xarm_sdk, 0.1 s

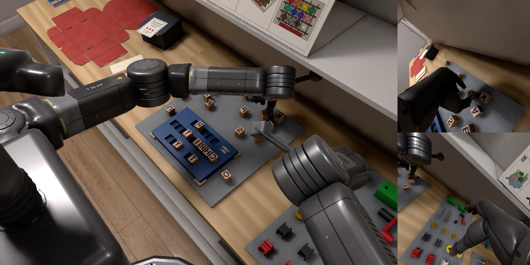R 434 -212 1032, 0 0 -100, 100 0 0, 96, tips 15 -12 123, 21 106 124, 4 106 125, -13 107 122, -28 104 102. L 621 109 844, -1 0 -100, -43 -90 1, 14, tips 15 -27 124, 15 -67 125, 7 -44 74, -10 -40 66, -22 -39 59. Base. Camera 115 -338 1612, 32 52 -79, 77 -63 -11
right.set_servo_cartesian([434.1, -211.7, 1031.6, -179.8, 0.0, 90.0])
right.set_gripper_position(850)
right.move_thumb(15.0, -12.0, 123.1)
right.move_index(21.1, 105.6, 124.2)
right.move_middle(4.0, 106.3, 125.3)
right.move_ring(-12.5, 106.7, 121.6)
right.move_little(-28.1, 104.4, 102.2)
left.set_servo_cartesian([621.0, 108.6, 844.5, 179.7, 0.3, -25.2])
left.set_gripper_position(121)
left.move_thumb(15.1, -26.8, 123.9)
left.move_index(15.1, -67.3, 125.4)
left.move_middle(6.5, -43.6, 74.2)
left.move_ring(-10.0, -40.4, 65.9)
left.move_little(-21.5, -39.5, 59.4)
base.move(0.0, 0.0, 0.0)

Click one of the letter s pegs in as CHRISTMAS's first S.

right.set_servo_cartesian([434.4, -211.6, 1031.4, -179.8, 0.0, 90.0])
left.set_servo_cartesian([621.3, 109.5, 841.9, 179.9, 0.1, -25.2])
left.set_gripper_position(116)
left.move_thumb(15.3, -26.8, 123.9)
left.move_index(15.2, -66.6, 125.7)
left.move_middle(6.5, -43.8, 74.3)
left.move_ring(-10.0, -40.1, 65.4)
left.move_little(-20.9, -39.6, 58.7)
